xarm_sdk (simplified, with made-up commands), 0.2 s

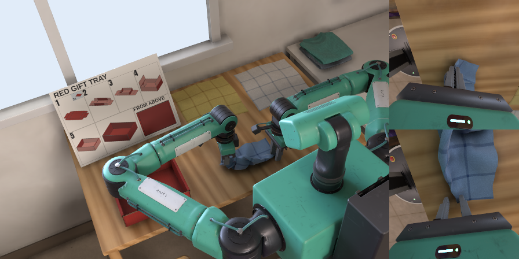R 411 -133 778, 0 11 -99, 99 -13 -1, 26. L 465 44 813, 0 0 -100, 94 -35 0, 2. Base. Camera -402 554 2040, 63 -29 -72, -51 -86 -9
right.set_servo_cartesian([411.3, -133.0, 777.6, -179.4, -6.1, 82.7])
right.set_gripper_position(199)
left.set_servo_cartesian([464.9, 44.0, 812.7, -179.8, 0.0, 69.4])
left.set_gripper_position(19)
base.move(0.0, 0.0, 0.0)

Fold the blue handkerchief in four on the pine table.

right.set_servo_cartesian([412.1, -133.4, 774.8, -179.3, -6.1, 82.7])
left.set_servo_cartesian([465.0, 43.9, 812.6, -179.8, 0.0, 69.5])
left.set_gripper_position(7)
base.move(0.0, 0.1, 0.0)
